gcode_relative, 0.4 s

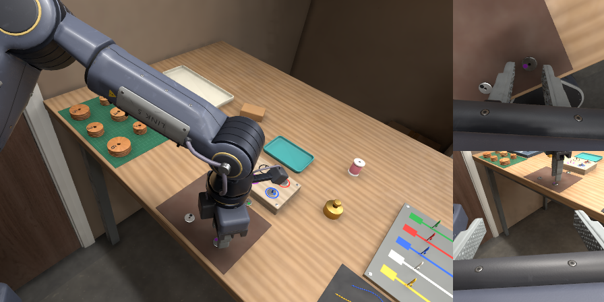R 463 -26 147, -20 94 -26, 98 22 2, 110. L 485 358 38, 1 1 -100, 35 -94 0, 33. Camera 471 54 536, 0 73 -69, 99 11 12

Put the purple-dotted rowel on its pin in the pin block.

T1 G91 G1 X0.0 Y-0.1 Z0.0
T2 G91 G1 X-1.0 Y-1.9 Z-5.7 A0.0 B0.2 C-0.2 S32.9
